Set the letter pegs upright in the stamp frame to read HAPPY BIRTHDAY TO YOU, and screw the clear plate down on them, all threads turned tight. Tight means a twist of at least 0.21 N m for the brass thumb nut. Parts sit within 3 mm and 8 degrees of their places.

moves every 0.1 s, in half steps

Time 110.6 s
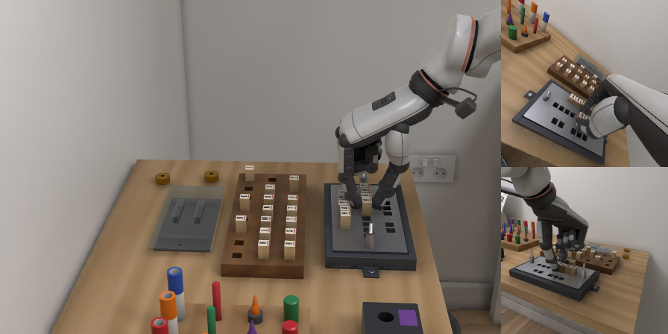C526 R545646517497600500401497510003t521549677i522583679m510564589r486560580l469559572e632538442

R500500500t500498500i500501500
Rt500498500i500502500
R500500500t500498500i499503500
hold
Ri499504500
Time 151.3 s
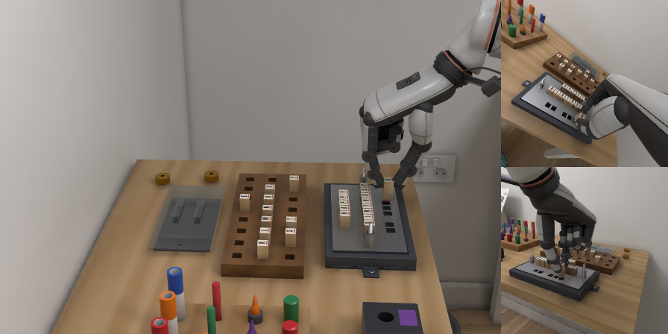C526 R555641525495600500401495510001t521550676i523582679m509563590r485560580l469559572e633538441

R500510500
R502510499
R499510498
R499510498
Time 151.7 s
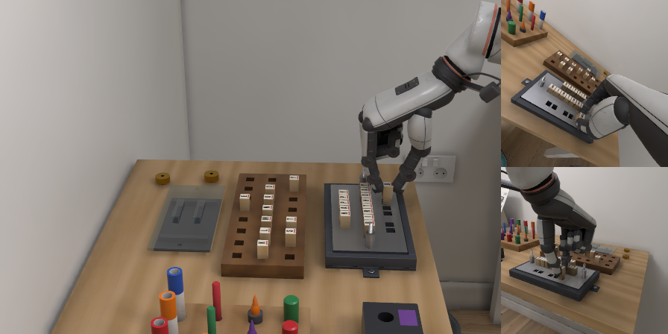C526 R555643525496600500401496510001t521550676i523582679m509563590r485560580l469559572e632538442

R499510498
R502510499
R502510499t503512497i502487495m500501499r500501499
R500508500
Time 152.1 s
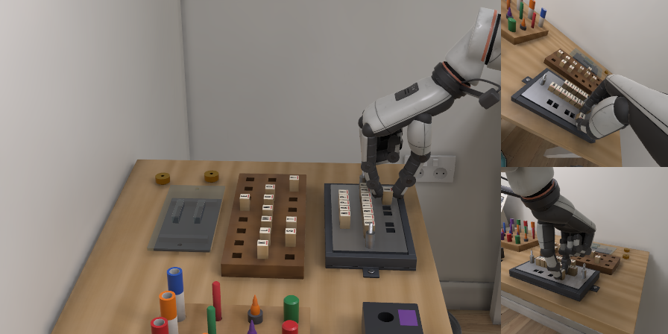C526 R555645525495600500401495510002t522550676i523581678m509564589r486560580l469559572e632538443

hold
hold
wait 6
Rt501508498i501492498
Rt500502500i500498500
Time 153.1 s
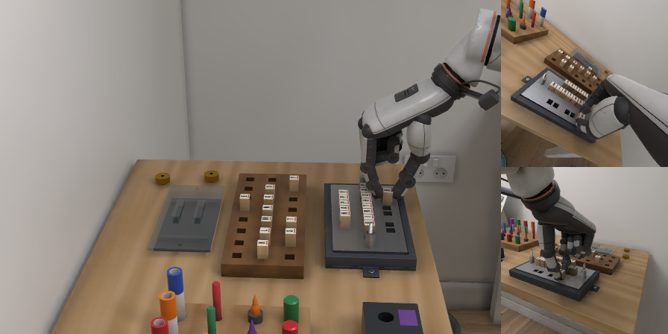C526 R555646525495600500401495510002t522549676i523582678m509564589r486561579l469559572e632538444

Rt500499500i500501500
Rt500498500i500501499
Rt500498499i500502499
Rt500498500
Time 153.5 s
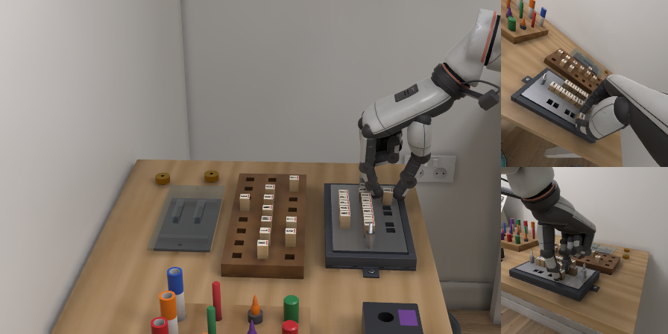C526 R555646525495600500401495510005t522547677i523583678m509564589r486561579l469559572e632538444

Rt500498500i499503500
hold
Rt501500500i499503501
Ri500504501
hold
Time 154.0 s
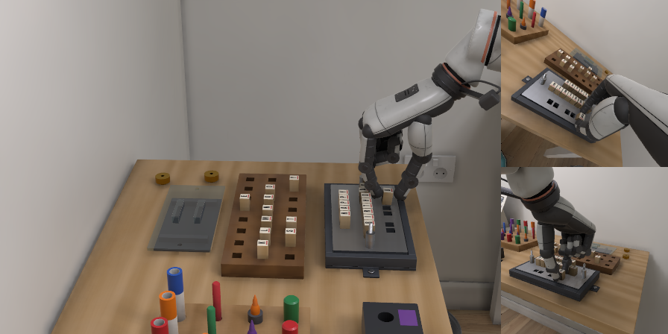C526 R555646525495600500401495510007t522545676i523584678m509564589r486561579l469559572e632538444

Rt500501500
Ri499504501r501500500l499500500
R499494498
R499482498i499505501
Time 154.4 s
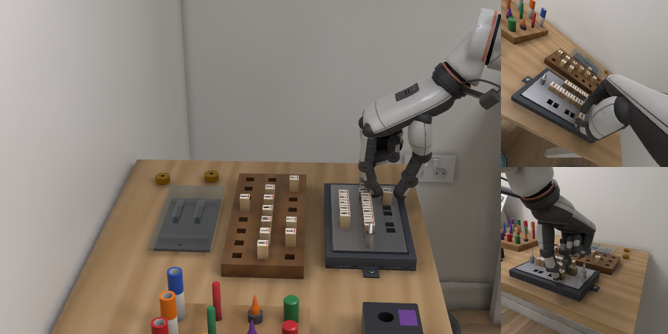C526 R555645525495600500401495510007t522546676i523585678m509564589r487560579l468559572e632538443

R496468498r499500500l501500500
R485458498i500501500
R466458497m500500503r499498503l502498503
R434472495t499500500i500499500m500498510r500497509l501499505
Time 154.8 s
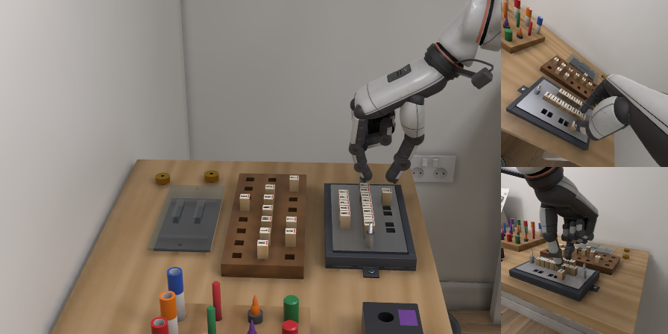C526 R551637525495600500401495510009t522546676i522588678m509564589r486560580l469559573e633538441

R410488494m500499507r500499507l501498505
R395496493m500499510r500499504l501496505
R391498494502500503500m500499508r500500503l501497505
R390500492
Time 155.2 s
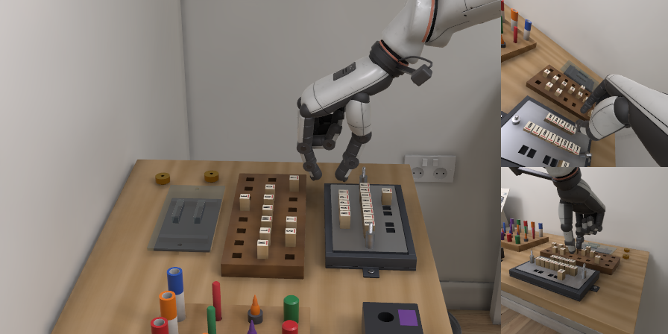C526 R527636523497600500401497510007t522546676i522588679m509561603r486557589l470555581e626538450

R394502492m499500503r500500503
R403508491500500504500m499500502r500500503l501500502
R419518493r500500503l501500502
R449534496501500506500r500500503
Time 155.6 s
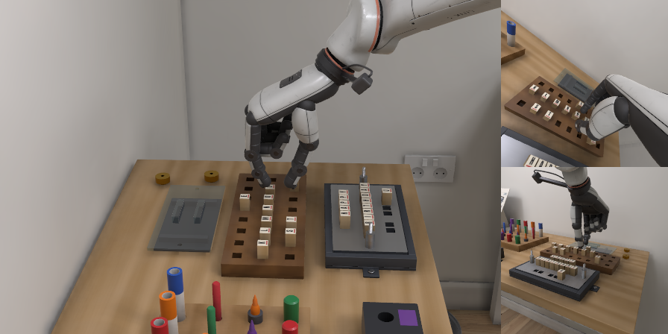C526 R508639522496600500401496510007t522546676i522588679m508561605r486558592l470555583e616541457

R478542499l500501502
R495538499l500501501
R500526500
R502512499501500502500
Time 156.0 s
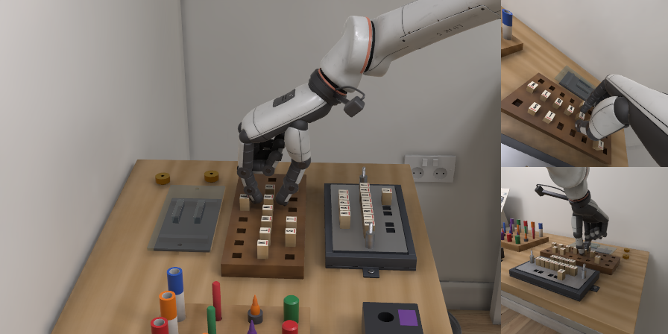C526 R506646522494600501401494510007t522546676i522588679m508561606r486558594l470555585e613542460

hold
hold
hold
Rt500503500i500495500
Rt500504500i500494500
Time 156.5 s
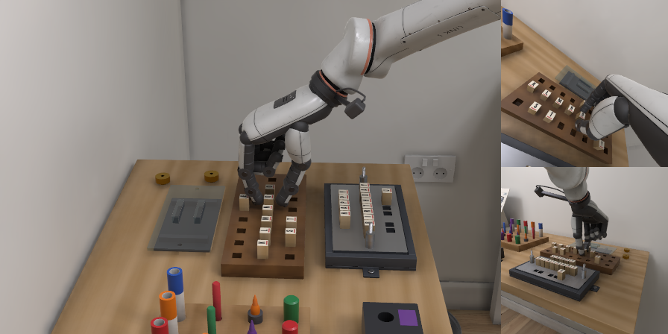C526 R506646522494600501401494510006t522547676i522587679m508561606r486558594l470555585e613542460

Rt500504500i500493499
Rt500501500i500498499
Rt500503499i501494498m500500499r500500499l500500499
Rt501509497i502490497m500500496r500500496l500501497
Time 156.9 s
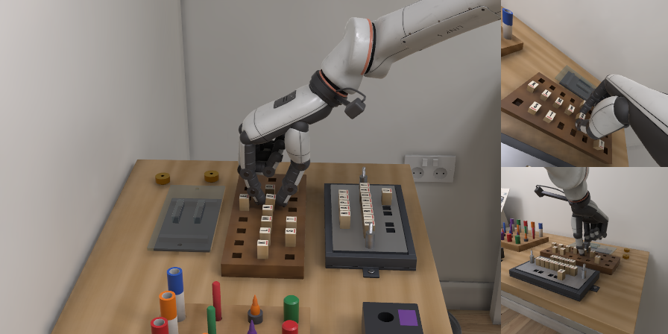C526 R506646522494600501401494510003t522548677i522583678m508562606r486558594l470555584e613542460

Rt501513496i502487496m501499495l501501496
Rm500500495r500500496l501501496
R502494499m500500495r500500496l501501496
R502482499m500500495r500500496
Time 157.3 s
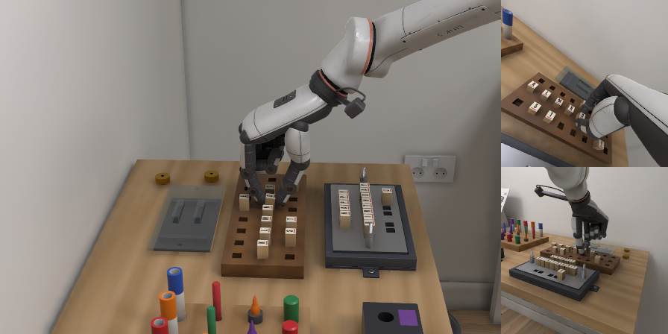C526 R506646522494600501401494510001t522550676i523582678m509562599r486558587l470557579e613542460

R502466499m500500496r500501496l500501497
R503448498m500500496r500501496l500501497
R512442500m500500496r500501496l500501497
R531454500m500500496r499501496l500501497
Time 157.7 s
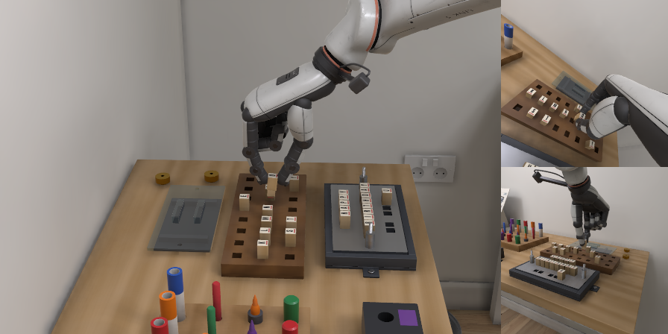C526 R507637522494600501401494510001t522550676i523582678m509562594r486558583l470558575e616541457

R555472497m500500496r499501497l500501497
R579486495
R594494497m500501497r500502498
R603500496
